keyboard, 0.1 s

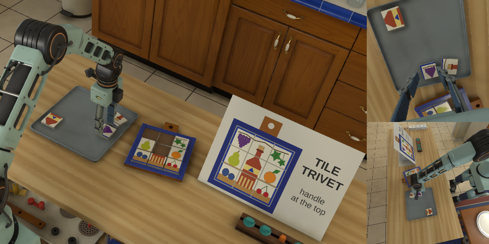R -97 1172 1154, -1 100 0, 44 0 90, 57. Base. Camera 1223, 10 70 71, 99 -14 0

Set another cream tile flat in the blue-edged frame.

> f4 w1 x35
